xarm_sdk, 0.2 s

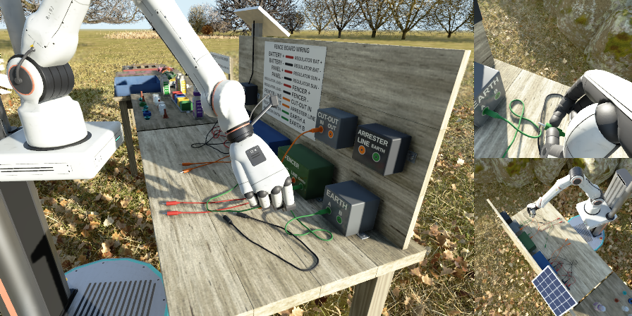R 671 -211 96, 30 27 -91, 30 -94 -18, 0, tips 25 54 154, 26 78 157, 9 64 89, -15 62 79, -32 60 72. Base. Camera 520 -806 495, 6 91 -42, 100 -7 0
arm.set_servo_cartesian([670.9, -210.7, 95.9, -169.1, -21.3, 13.7])
arm.set_gripper_position(0)
arm.move_thumb(24.8, 54.1, 153.6)
arm.move_index(26.0, 78.1, 156.7)
arm.move_middle(9.3, 64.2, 88.6)
arm.move_ring(-14.8, 61.6, 79.0)
arm.move_little(-31.6, 59.8, 71.9)
base.move(0.0, 0.0, 0.0)

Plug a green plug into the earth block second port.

arm.set_servo_cartesian([709.5, -229.8, 63.9, -168.8, -22.3, 10.6])
arm.move_thumb(28.9, 77.1, 140.6)
arm.move_index(31.8, 55.0, 140.8)
arm.move_middle(9.3, 64.2, 88.7)
arm.move_ring(-15.0, 62.0, 78.5)
arm.move_little(-31.4, 59.7, 72.2)
base.move(-0.1, -0.1, 0.0)
